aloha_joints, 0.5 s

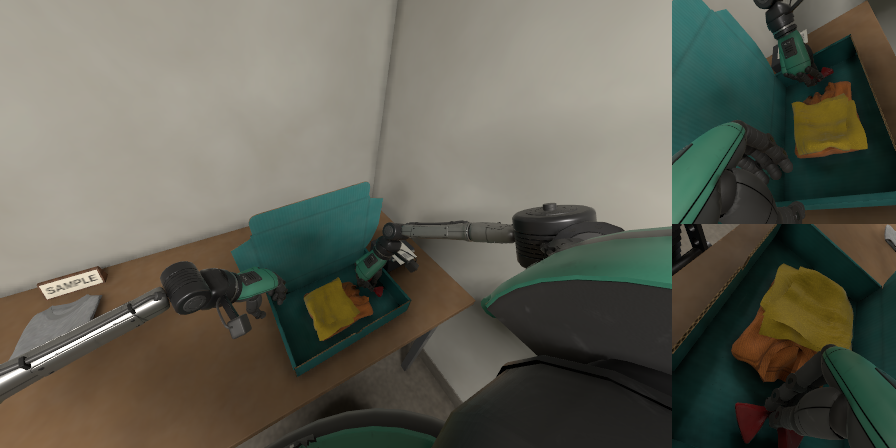R joints 53 58 -88 74 110 -50 -87, 409 -327 39, -1 -19 -98, 6 98 -19, 0, tips 14 39 126, 25 50 126, 5 53 127, -10 42 56, -22 41 51. L joints 60 40 -84 112 57 -49 9, 385 -15 193, 1 0 -100, -43 90 0, 31, tips 15 -24 124, 21 -70 125, 4 -70 125, -12 -71 121, -28 -72 109. Torso joints 420. Base. Head -26 41. Camera 78 -37 687, 67 -33 -66, -43 -90 0
[1.043, 0.698, -1.464, 1.948, 0.996, -0.858, 0.160, 0.33, 0.015, -0.024, 0.124, 0.021, -0.070, 0.125, 0.004, -0.070, 0.125, -0.012, -0.071, 0.121, -0.028, -0.072, 0.109, 0.922, 1.015, -1.530, 1.291, 1.912, -0.876, -1.519, 0.00, 0.014, 0.039, 0.126, 0.025, 0.050, 0.126, 0.005, 0.053, 0.127, -0.010, 0.042, 0.056, -0.022, 0.041, 0.051, 0.420, 0.000, 0.000, 0.000, -0.449, 0.719]

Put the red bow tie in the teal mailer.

[1.043, 0.697, -1.464, 1.948, 0.997, -0.858, 0.160, 0.33, 0.015, -0.024, 0.124, 0.021, -0.070, 0.126, 0.004, -0.071, 0.125, -0.012, -0.070, 0.121, -0.028, -0.073, 0.109, 0.891, 0.978, -1.514, 1.224, 1.940, -0.876, -1.585, 0.00, 0.017, 0.058, 0.120, 0.022, 0.042, 0.123, 0.005, 0.043, 0.122, -0.011, 0.042, 0.057, -0.021, 0.041, 0.051, 0.420, 0.000, 0.000, 0.000, -0.450, 0.719]
